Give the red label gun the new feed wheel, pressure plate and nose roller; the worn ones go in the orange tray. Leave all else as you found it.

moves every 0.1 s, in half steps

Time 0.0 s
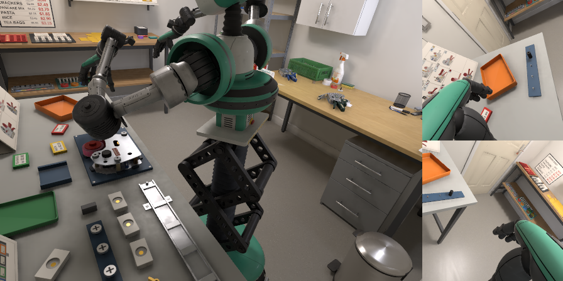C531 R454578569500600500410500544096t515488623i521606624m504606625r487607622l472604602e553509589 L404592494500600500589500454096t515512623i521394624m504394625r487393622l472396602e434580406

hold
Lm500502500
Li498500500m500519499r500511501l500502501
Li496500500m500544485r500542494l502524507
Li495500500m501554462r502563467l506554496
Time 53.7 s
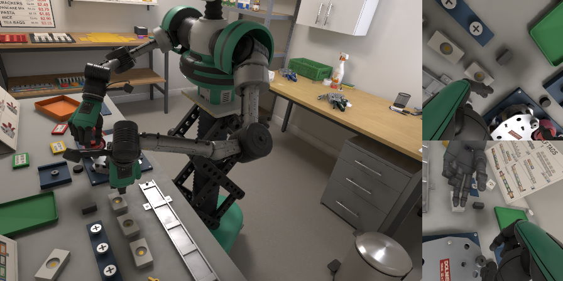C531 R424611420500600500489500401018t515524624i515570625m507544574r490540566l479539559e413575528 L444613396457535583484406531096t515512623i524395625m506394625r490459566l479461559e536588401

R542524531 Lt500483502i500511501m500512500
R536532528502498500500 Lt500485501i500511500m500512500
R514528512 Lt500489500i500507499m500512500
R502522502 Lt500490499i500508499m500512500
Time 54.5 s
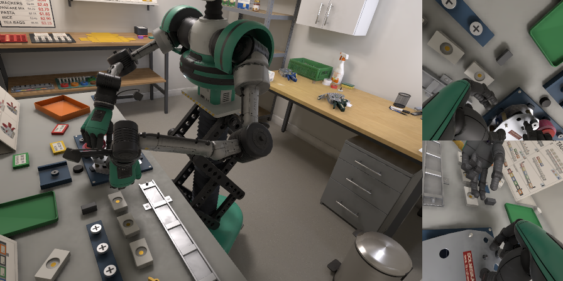C531 R430619424500600500490500401020t515522624i515570625m507544574r490540566l479539559e414579532 L444613396457535583484406531038t515478624i524424626m506426625r490459566l479461559e536588401

Lt500491500i500512500m500512500
Ri500501501 Lt500491500i500513500m500511500
Ri499502501 Lt501498499i500503499m500502499
Lt501493498i499505499m500504499r500500498l500500498
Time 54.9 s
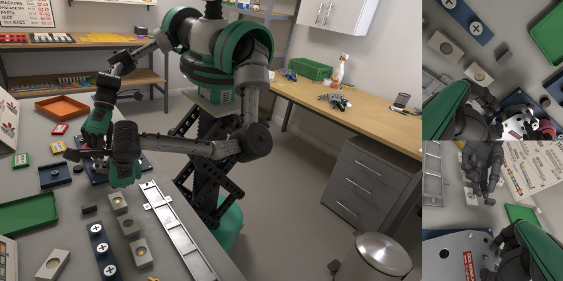C531 R430619424500600500490500401020t515522624i515570625m507544574r490540566l479539559e414579532 L444613396457535583484406531019t515470624i524436625m506436625r490459566l479461559e536588401

L500498500t500498500i500503500m500502500r500500501l500501500
Lt500498500i500503500m500502500r499500500l500501500
R494502509 Lt500494498i500504499m500504499r499500498l500500499
R488498522i500503500 Lt500501500i500501500m500500501r500500501l500500501
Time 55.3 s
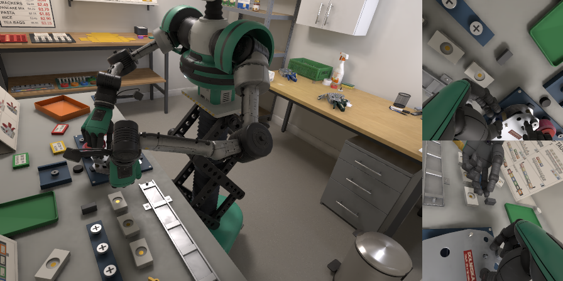C531 R429618425500600500490500401021t515522624i515572626m507543574r490540566l479539559e414579532 L444613396457535583484406531009t516465623i524440625m506440624r490460564l478461558e536588401

R487496528i500502500 Lt500497500i500502500m500501500r501500500l500499500
R492496523 Lt499503502i500498501m500499501r500500502l500500501
R490498511i500499500 Lt500499500i500501500m500502499r499500500
R488500502 Lt500502500i500498500m500499500r500500501
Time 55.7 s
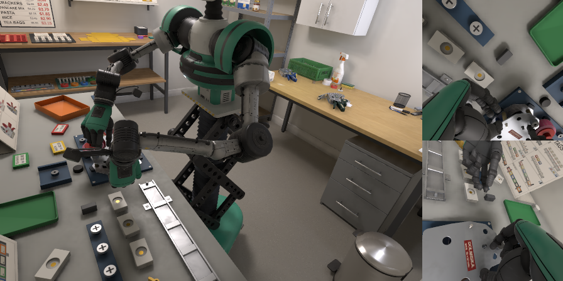C531 R428618429500600500490500401021t515522624i516573626m507543574r490540566l479539559e412579536 L444612396457535583484406531011t515466624i524440625m506440625r490460566l478461559e536588401

R481500495i499499500 Lt500501500i500499500
R475500492 Lt500502501
R470500487
R471500481
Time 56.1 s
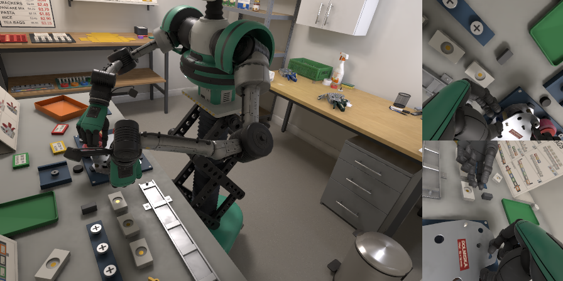C531 R424618428500600501490501400015t515522624i517561624m507543574r490540566l479539559e412578536 L445612397457535583484406531014t515468625i524439625m506439625r490460566l478461559e536588401

R475500478i497511501
R484502475i497516502
R497500477i497520503
R511502483i497519503
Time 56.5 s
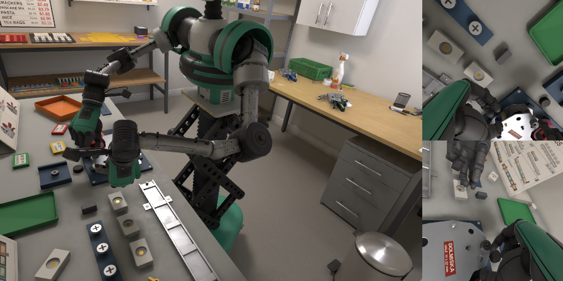C531 R421618424500600501490501401022t515522624i514575626m507544574r490540566l479539559e412577533 L444613396457535583483406531014t515468625i524439625m506439625r490460566l478461559e536588401

R517500495i499511501
R519498505i501498500
R520498511i502492499
R522500516
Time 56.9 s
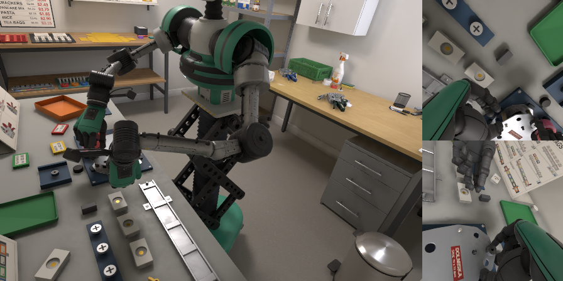C531 R425618424500600500489500401026t515522624i513581626m507544574r490540566l479539559e413578532 L444613396457535583484406531014t515468625i524439625m506439625r490460566l478461559e536588401

R523500520i502489499
R521500522500500500500i502485499
R511500522i502482499
R501500520i501484498
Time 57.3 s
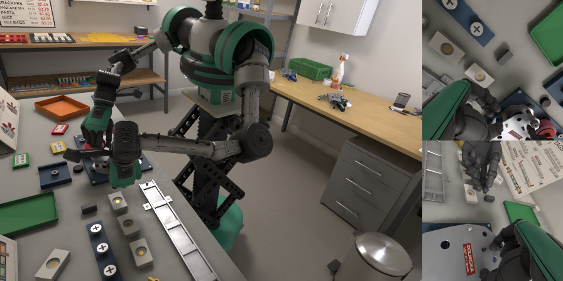C531 R428618427500600500489500401020t515522624i516570625m507544574r490540566l479539559e413579535 L445613396457535583484406531014t515468625i524439625m506439625r490460566l478461559e536588401

R492500511i500496499
R488500502i499504500
R483500495i499506501
R479498491
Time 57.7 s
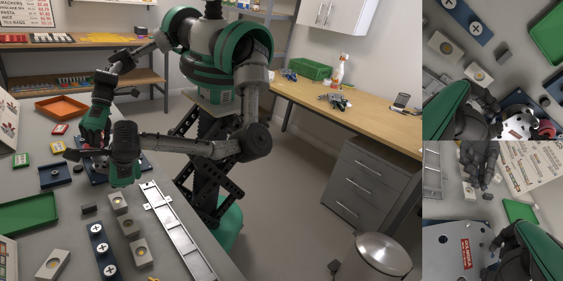C531 R426618429500600500489500401018t515522624i516567624m507544574r490540566l479539559e412579537 L444613396457535583484406531014t515468625i524439625m506439625r490460566l478461559e536588401

R476498486i499505501
R473500480i498508501e496488485
R477500476i498513502
R485502477i497517503
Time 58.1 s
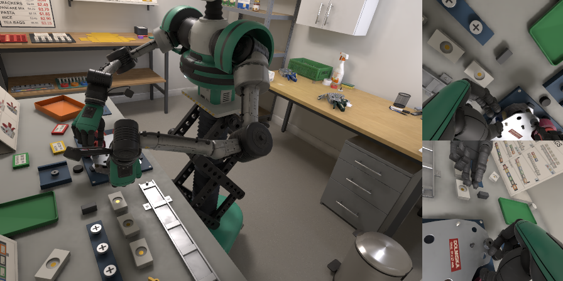C531 R421618426500600501489501401015t515522624i516560623m507544574r490540566l479539559e412577534 L444612397457535583484406531014t515468625i524439625m506439625r490460566l478461559e536588401

R497502479i497521504
R511502483i497520503
R517500495i499511500
R519498505i501496499
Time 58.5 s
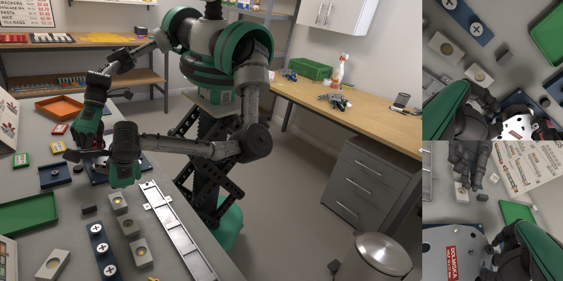C531 R423618423500600501489501401025t515522624i513581626m507544574r490540566l479539559e412577532 L444613396457535583484406531014t515468625i524439625m506439625r490460566l478461559e536588401

R520500513i502491499
R522500516
R524500518i502489500
R521500522i502485499
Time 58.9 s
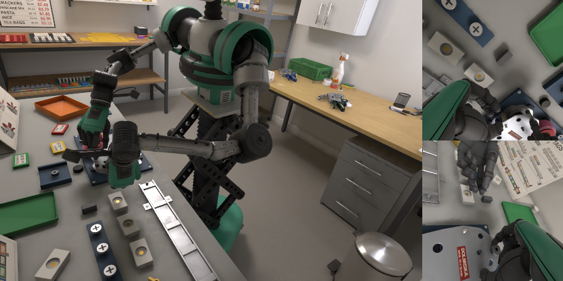C531 R427618425500600500489500401026t515522624i515582626m507544574r490540566l479539559e413578534 L444613396457535583483406531014t515468625i524439625m506439625r490460566l478461559e536588401

R510502524i501483499
R501502522i501484498
R492500511i500493499
R488500502i500503500
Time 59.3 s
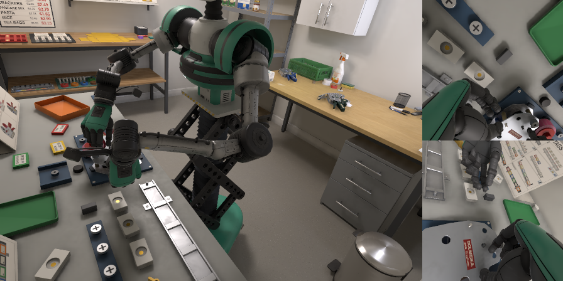C531 R428618429500600500489500401017t515522624i516565625m507544574r490540566l479539559e412578537 L444612397457535583484406531014t515468625i524439625m506439625r490460566l478461559e536588401

R483500493i499506501
R480498489
R476498486i499506501
R473498482i498509501
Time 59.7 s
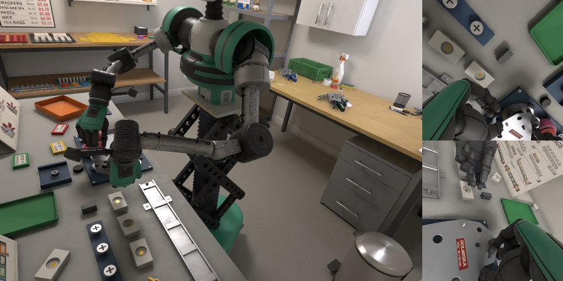C531 R424618428500600501490501401015t515522624i517561624m507544574r490540566l479539559e412578536 L445612397457535583484406531014t515468625i524439625m506439625r490460566l478461559e536588401

R479500478i498514502
R486502475i497517503
R497502477i497520503
R511502483i497520502
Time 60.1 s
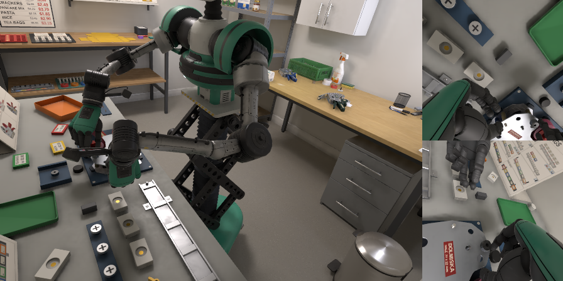C531 R421618424500600500489500401023t515522624i514576626m507544574r490540566l479539559e412577533 L444613396457535583483406531014t515468625i524439625m506439625r490460566l478461559e536588401

R517500495i499511500
R519498505i501496500
R515498508i502491500
hold
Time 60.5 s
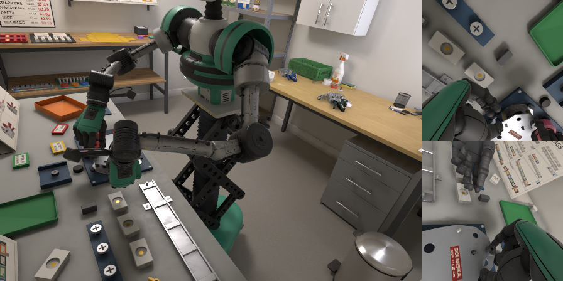C531 R424618424500600500489500401025t515522624i514580626m507544574r490540566l479539559e413578532 L444613396457535583484406531014t515468625i524439625m506439625r490460566l478461559e536588401

Ri502490499
Ri502488499
R504500503i502487499
Ri502486498
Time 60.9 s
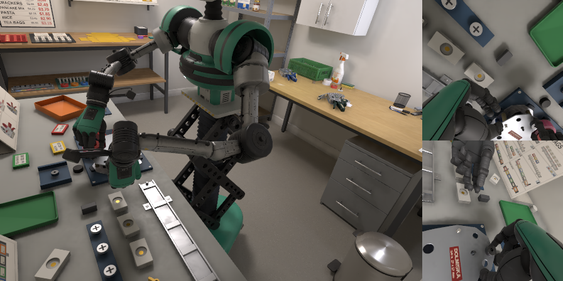C531 R424618424500600500489500401024t515522624i514578626m507544574r490540566l479539559e413578532 L444613396457535583484406531014t515468625i524439625m506439625r490460566l478461559e536588401

Ri502485498
Ri502484498
Ri502483497
Ri502482497
R505500507i502482497
R512500512i503481496
R519500519i503480496
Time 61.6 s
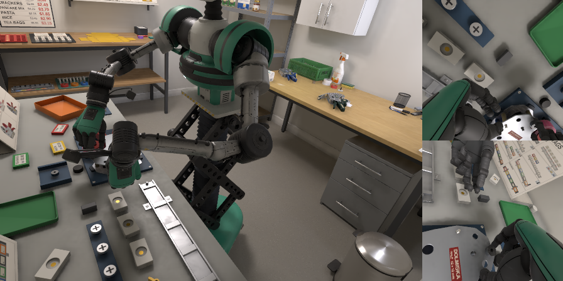C531 R424618424500600500489500401024t515522624i514577626m507543574r490540566l479539559e413578533 L444613396457535583483406531014t515468625i524439625m506439625r490460566l478461559e536588401

R522500526i503478496
R518502529i503476495
R504502529
R499500516i499505501
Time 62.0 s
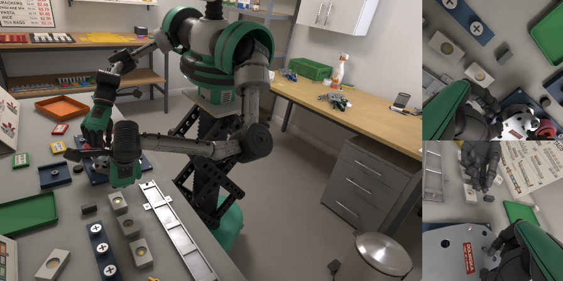C531 R428618428499600500489500401013t515522624i517557622m507543574r490540566l479539559e413579536 L445612396457535583484406531014t515468625i524439625m506439625r490460566l478461559e536588401

R493500505i498514504
R488500498i498514503
R483498493
R477498490
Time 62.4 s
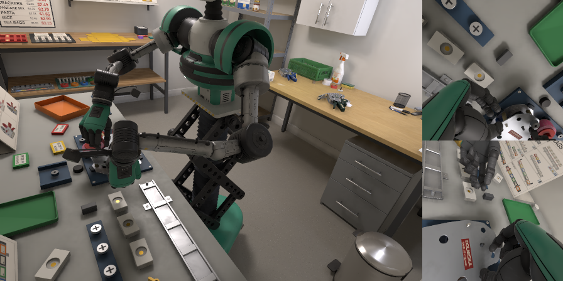C531 R426618428500600501490501401018t515522624i516566624m507544574r490540566l479539559e412579536 L444613396457535583484406531014t515468625i524439625m506439625r490460566l478461559e536588401

R474498486i499506501
R473500482i498509502
R477502476i497514503
R486502475i497518503e501490482
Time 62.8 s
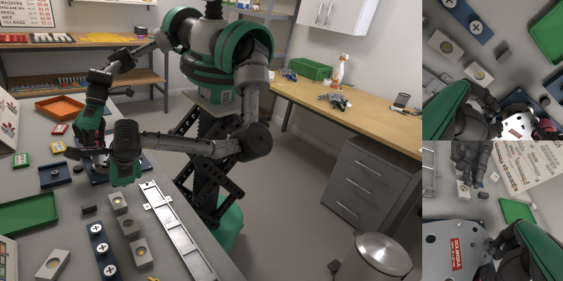C531 R422618426500600500489500401015t515522624i517559623m507544574r490540566l479539559e412578534 L444612397457535583484406531014t515468625i524439625m506439625r490460566l478461559e536588401

R499504480i497521503
R512504488i498517502
R516500499i500504500
R519498507i501494500
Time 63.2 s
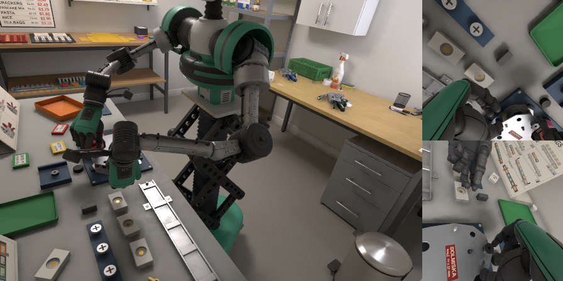C531 R423618423500600501490500401025t515522624i514580626m507544574r490540566l479539559e412577532 L444613396457535583484406531014t515468625i524439625m506439625r490460566l478461559e536588401

R520498513i501492499
R522500516i501491499
R523502520i502488499
R521502523i503484499
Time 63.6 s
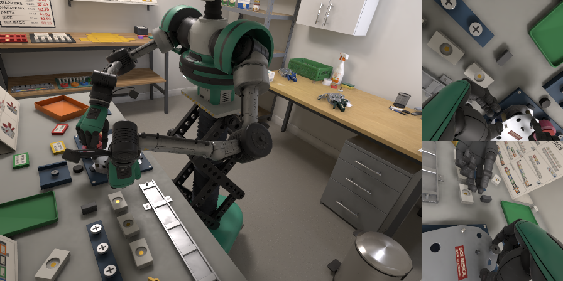C531 R426618425500600500489500401027t515522624i514584626m507544574r490540566l479539559e413578534 L444613396457535583483406531014t515468625i524439625m506439625r490460566l478461559e536588401

R510500524i503481498
R499500520i501481498
R490500511i500494499
R486502502i499504501
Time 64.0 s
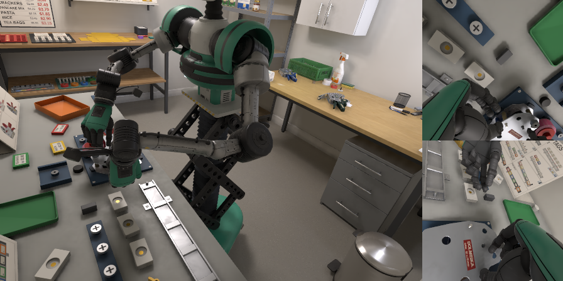C531 R427618429500600500489500401017t515522624i516564624m507544574r490540566l479539559e412578537 L444612397457535583484406531014t515468625i524439625m506439625r490460566l478461559e536588401

R483500493i499507501
R480498489
R476498484i499507501
R473498480i498511502
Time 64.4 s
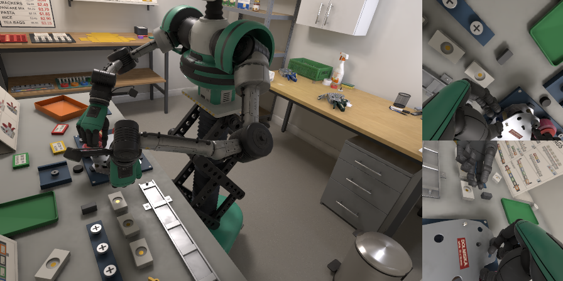C531 R424618428500600501490501401015t515522624i517561623m507544574r490540566l479539559e412578536 L445612397457535583484406531014t515468625i524439625m506439625r490460566l478461559e536588401

R479500477i497515503
R488502476i497519503
R501502480i497520502
R510502485i498516501
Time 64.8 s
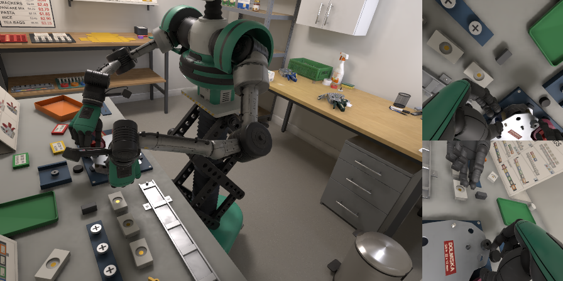C531 R421618424500600500489500401023t515522624i514576626m507544574r490540566l479539559e412577533 L444613396457535583483406531014t515468625i524439625m506439625r490460566l478461559e536588401

R514498498i500503500
R519498507i501494500
R522500514i502491500
R524500516i502491500
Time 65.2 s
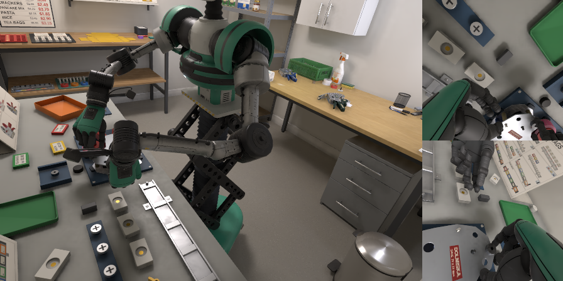C531 R424618424500600500489500401025t515522624i514580626m507544574r490540566l479539559e413578533 L444613396457535583484406531014t515468625i524439625m506439625r490460566l478461559e536588401

R523502520i502488499
R519502523i502484498
R510502524i502482498
R499500522i501483498
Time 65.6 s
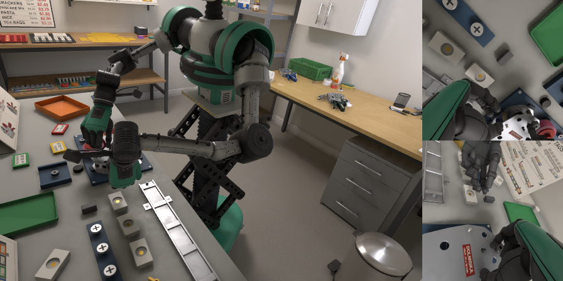C531 R428618428499600500490500401020t515522624i516570625m507544574r490540566l479539559e413579536 L445613396457535583484406531014t515468625i524439625m506439625r490460566l478461559e536588401

R490500511i500495499
R484500501i499504501
R481500493i499506501
R480498489i499505501
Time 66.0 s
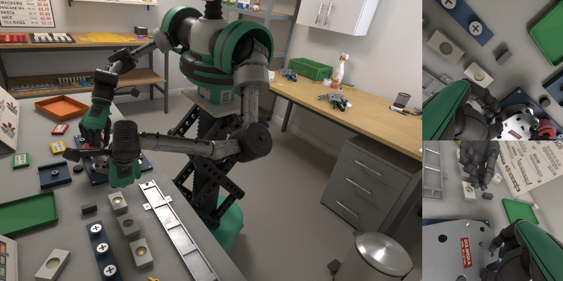C531 R426618429500600500489500401017t515522624i516565625m507544574r490540566l479539559e412578537 L444613396457535583484406531014t515468625i524439625m506439625r490460566l478461559e536588401

R476498484i499507501e496490487
R475500480i498510502e497488483
R479502477i497514502
R488502476i497519503
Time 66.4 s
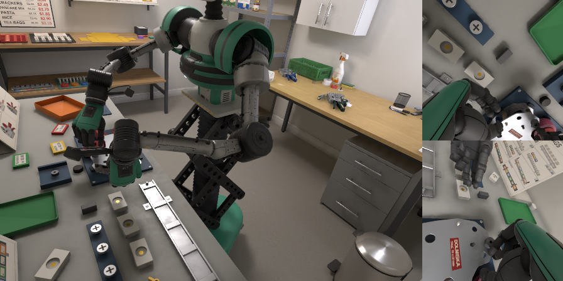C531 R422618427500600500490500401014t515522624i517559623m507544574r490540566l479539559e412577535 L444612397457535583484406531014t515468625i524439625m506439625r490460566l478461559e536588401

R501504480i497520502
R512502488i498516501
R516500499i500502500
R519498507i501494500
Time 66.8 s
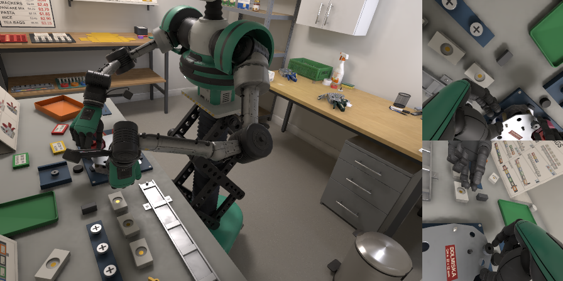C531 R423618423500600500490500401025t515522624i513580626m507544574r490540566l479539559e412577532 L444613396457535583484406531014t515468625i524439625m506439625r490460566l478461559e536588401

R520500513i502491500
R522500518i502491499
R523502520i502488499
R521500523i502484499
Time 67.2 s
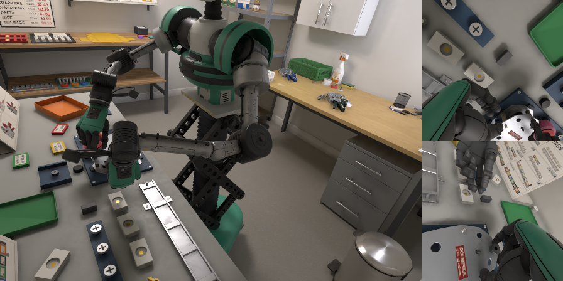C531 R427618425500600500489500401027t515522624i514584626m507544574r490540566l479539559e412578534 L444613396457535583483406531014t515468625i524439625m506439625r490460566l478461559e536588401

R510500524i502481498
R499500522i501481497
Ri500497499
Ri499505501
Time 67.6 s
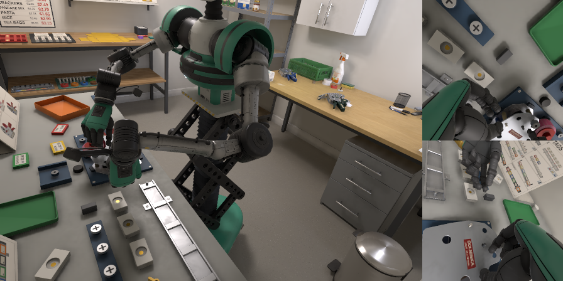C531 R428618430500600500489500401017t515522624i516564624m507544574r490540566l479539559e412578537 L444612397457535583484406531014t515468625i524439625m506439625r490460566l478461559e536588401

Ri499507502
hold
hold
R500500502
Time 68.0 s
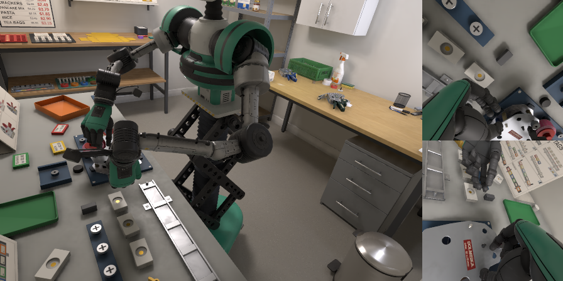C531 R428618429500600500489500401020t515522624i515571626m507544574r490540566l479539559e412578537 L444613396457535583484406531014t515468625i524439625m506439625r490460566l478461559e536588401

R496500501
R490500498
R485500496
R479500491
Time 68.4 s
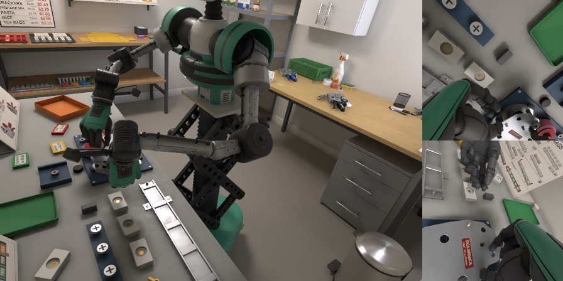C531 R426618429500600500489500401019t515522624i516568625m507544574r490540566l479539559e412578537 L444612396457535583484406531014t515468625i524439625m506439625r490460566l478461559e536588401

R476500486i499504500
R475500480i498508501
R479500478i498512501
R485502477i498517502
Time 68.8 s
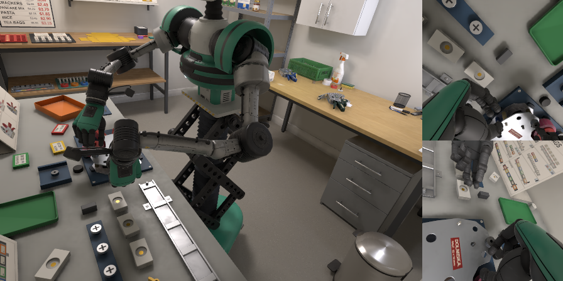C531 R422617427500600500489500401015t515522624i516562624m507544574r490540566l479539559e412577535 L444612397457535583484406531014t515468625i524439625m506439625r490460566l478461559e536588401

R497502479i498517502
R508500485i499512501
R511498496i500502501
R515498504i501495500
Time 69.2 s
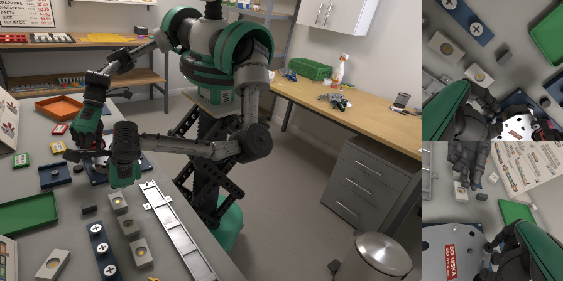C531 R422618424500600501489501401024t515522624i514579626m507544574r490540566l479539559e412577532 L444613396457535583484406531014t515468625i524439625m506439625r490460566l478461559e536588401

R519500509i501493500
R522502514i501492499
R524502518i501490499
R521502523i502486499
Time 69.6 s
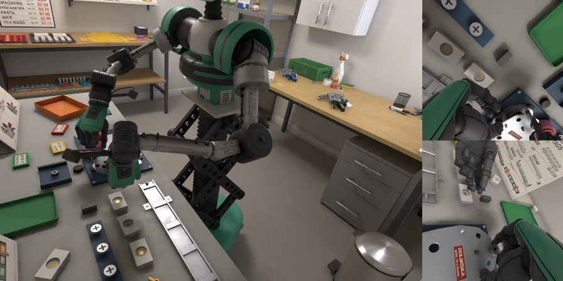C531 R426618425500600500490500401026t515522624i514582626m507544574r490540566l479539559e413578534 L444613396457535583483406531014t515468625i524439625m506439625r490460566l478461559e536588401

R512500526i502484499
R501500522i500485498
R494500513i500496499
R487502504i499503500
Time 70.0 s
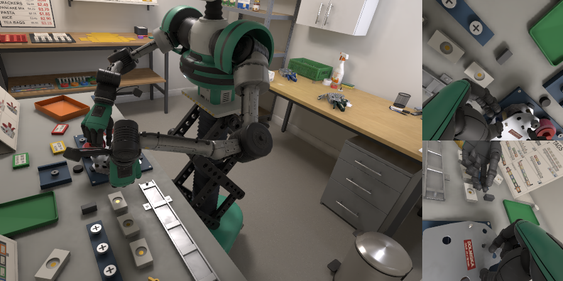C531 R427618429500600500489500401017t515522624i516565624m507544574r490540566l479539559e412579537 L444612397457535583484406531014t515468625i524439625m506439625r490460566l478461559e536588401

R485500496i499506501
R481498491i499505501
R478498486i499506501
R477498480i499509501
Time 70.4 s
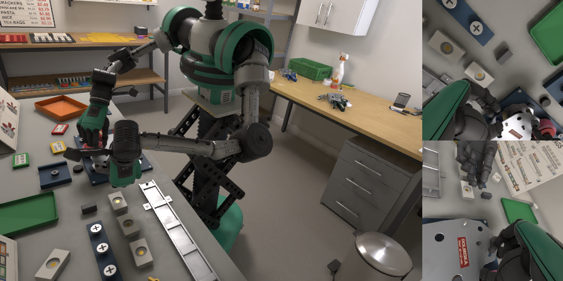C531 R424618428500600500489500401016t515522624i516563624m507544574r490540566l479539559e412578536 L445612397457535583484406531014t515468625i524439625m506439625r490460566l478461559e536588401

R479500477i499512502
R488502476i498515502e501490482
R499504480i498516502
R508500487i499510501
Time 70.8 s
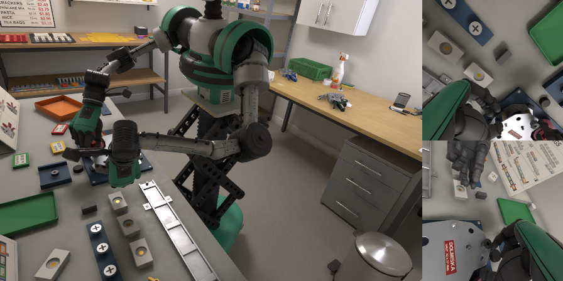C531 R421618424500600500489500401022t515522624i514575626m507544574r490540566l479539559e412576533 L444613396457535583483406531014t515468625i524439625m506439625r490460566l478461559e536587401

R511500496i500501500
R515498504i501495500
R516500501500506500500i501493500
R506500485500520500500i501493500
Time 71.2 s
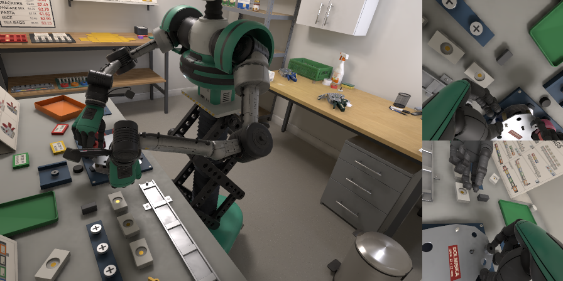C531 R423618424500600500488500401024t515522624i514578626m507544574r490540566l479539559e413577532 L444613396457535583484406531014t515468625i524439625m506439625r490460566l478461559e536587401

R500500474500526500500i501491499
R497500481500518500500i501493499
R499498494i500499500
hold
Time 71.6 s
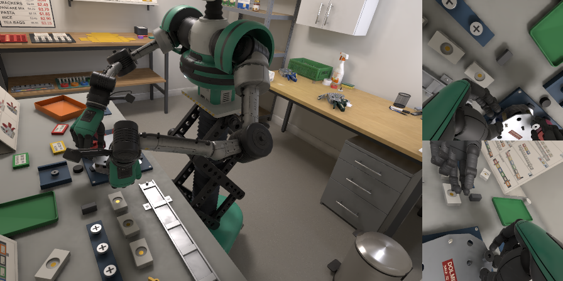C531 R423618420500600501476501403020t515522624i515569625m507543574r490540566l479539559e414577528 L444613396457535583484406531014t515468625i524439625m506439625r490460566l478461559e536587401

Ri500502500
hold
Ri500497500
R500500498t500506501i500491500
